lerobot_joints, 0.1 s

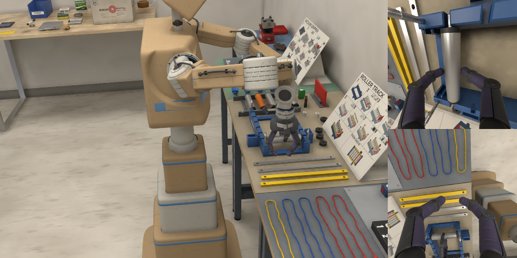R joints 119 48 -124 119 -70 10 -12, 342 -328 185, 0 0 -100, -98 18 0, 27, tips 0 -22 146, 0 21 147. L joints 80 -6 -106 54 -54 9 62, 432 -26 53, -1 -34 -94, 1 94 -34, 33, tips 0 25 146, 0 -24 146. Torso joints 574. Base. Camera -5 -1510 995, 3 86 -50, 100 -7 -5
{"right_j1.pos": 118.6, "right_j2.pos": 47.5, "right_j3.pos": -124.4, "right_j4.pos": 119.1, "right_j5.pos": -69.7, "right_j6.pos": 9.9, "right_j7.pos": -11.7, "right_grip.pos": 21, "right_thumb_x.pos": 0.0, "right_thumb_y.pos": -22.2, "right_thumb_z.pos": 145.8, "right_index_x.pos": 0.0, "right_index_y.pos": 21.5, "right_index_z.pos": 146.7, "left_j1.pos": 79.5, "left_j2.pos": -5.6, "left_j3.pos": -105.7, "left_j4.pos": 53.7, "left_j5.pos": -54.4, "left_j6.pos": 9.5, "left_j7.pos": 61.7, "left_grip.pos": 26, "left_thumb_x.pos": 0.0, "left_thumb_y.pos": 25.1, "left_thumb_z.pos": 145.8, "left_index_x.pos": 0.0, "left_index_y.pos": -24.3, "left_index_z.pos": 146.4, "t1.pos": 574.0, "forward.pos": 0.0, "left.pos": 0.0, "turn_left.pos": 0.0}

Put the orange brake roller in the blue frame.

{"right_j1.pos": 118.6, "right_j2.pos": 47.5, "right_j3.pos": -124.4, "right_j4.pos": 119.2, "right_j5.pos": -69.7, "right_j6.pos": 9.9, "right_j7.pos": -11.7, "right_grip.pos": 22, "right_thumb_x.pos": 0.0, "right_thumb_y.pos": -22.5, "right_thumb_z.pos": 146.2, "right_index_x.pos": 0.0, "right_index_y.pos": 21.5, "right_index_z.pos": 146.7, "left_j1.pos": 79.5, "left_j2.pos": -5.5, "left_j3.pos": -105.6, "left_j4.pos": 53.8, "left_j5.pos": -54.4, "left_j6.pos": 9.4, "left_j7.pos": 61.7, "left_grip.pos": 30, "left_thumb_x.pos": 0.0, "left_thumb_y.pos": 27.2, "left_thumb_z.pos": 145.8, "left_index_x.pos": 0.0, "left_index_y.pos": -26.3, "left_index_z.pos": 146.4, "t1.pos": 574.0, "forward.pos": 0.2, "left.pos": 0.0, "turn_left.pos": 0.0}
